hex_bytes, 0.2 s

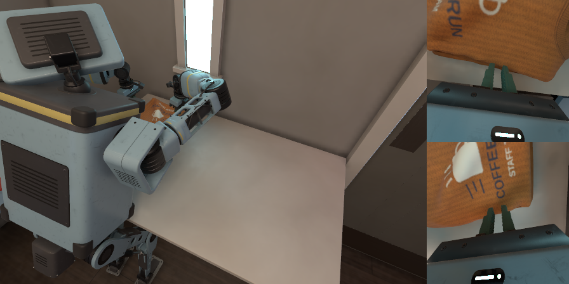R -150 767 994, -16 98 8, 47 0 88, 17. L -395 767 1037, 9 99 -5, -47 0 -88, 16. Base. Camera 887, 4 70 71, 100 -5 0

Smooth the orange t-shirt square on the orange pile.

8F580E863804800802EC28DA8CF8427F6809802EA9800800800
